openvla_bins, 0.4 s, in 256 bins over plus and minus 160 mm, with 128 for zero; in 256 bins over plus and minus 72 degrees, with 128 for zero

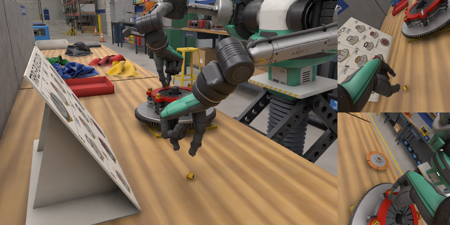R -8 -103 987, 2 95 32, 54 -28 79, 1, tips 16 36 124, 17 58 126, 6 45 63, -10 43 55, -22 42 50. L 33 73 618, 0 95 32, 80 20 -57, 13, tips 15 -27 125, 15 -67 126, 6 -43 74, -10 -40 66, -21 -39 60. Base. Camera 342, -1 -95 -32

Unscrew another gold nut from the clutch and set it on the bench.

128 128 128 128 128 128 0 128 128 128 128 128 128 128 128 128 128 128 128 128 128 128 128 128 128 128 128 128 186 128 156 126 129 102 126 128 128 128 128 128 128 128 128 128 128 128 128
